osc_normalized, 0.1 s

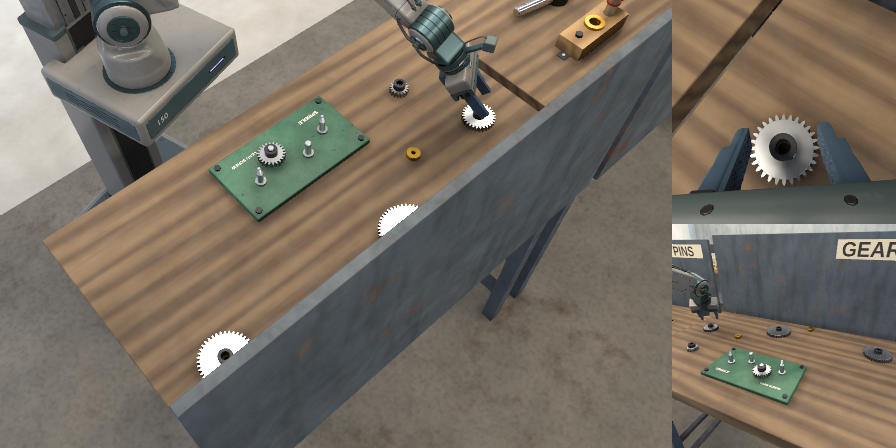R 774 298 66, 56 23 -80, 37 -93 -1, 56. Camera 1015 -685 1132, -27 44 -85, 85 53 0

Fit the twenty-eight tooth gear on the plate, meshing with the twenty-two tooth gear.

[0.000, 0.009, -0.030, 0.000, 0.000, 0.000, -0.02]
